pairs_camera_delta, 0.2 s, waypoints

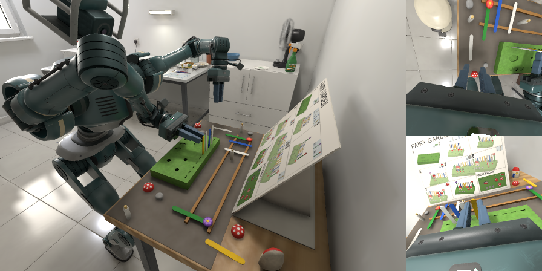R -15 6 619, 88 41 -24, -43 49 -75, 16. L 63 -153 800, -2 96 29, -54 23 -81, 24. Base. Camera 432, 0 -84 -54

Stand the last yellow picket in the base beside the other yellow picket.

R: position x=+0 y=-11 z=-12 rotation rx=+8.8 ry=+2.3 rz=+0.2 grip=+7 | L: position x=+0 y=+0 z=+0
